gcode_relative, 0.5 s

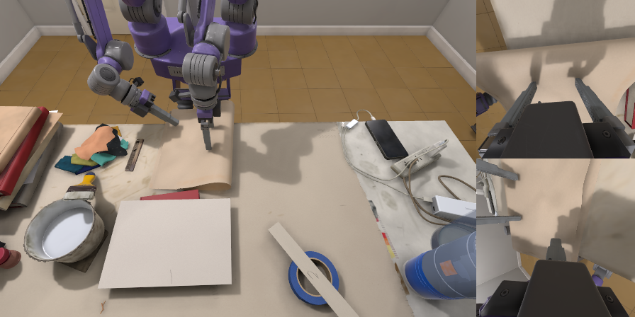R 321 -53 24, 3 71 -71, -3 -71 -71, 0. L 403 74 49, 0 0 -100, 100 -5 0, 80. Camera 889 144 629, -56 3 -83, 3 100 1

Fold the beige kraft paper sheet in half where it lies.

T1 G91 G1 X-0.1 Y0.1 Z-6.8 A0.0 B0.0 C0.0 S0.3
T2 G91 G1 X-1.2 Y-6.6 Z-0.1
